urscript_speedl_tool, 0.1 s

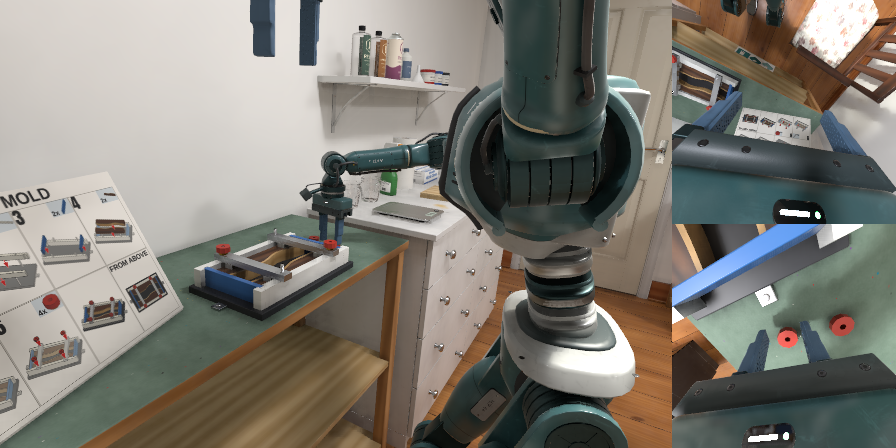R 1 382 1147, 0 100 0, -73 0 68, 45. L -55 -46 516, 0 100 0, -30 0 -95, 110. Base. Camera 1262, 1 28 96, 100 -4 0

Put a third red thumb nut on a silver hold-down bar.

speedl(in_tool([-0.060, 0.003, 0.002, 0.00, 0.00, 0.08]), a=5) # right
rq_move(151) # right
speedl(in_tool([0.000, 0.000, 0.000, 0.00, 0.00, 0.00]), a=5) # left
rq_move(0) # left
set_base([0.000, 0.000, 0.00])
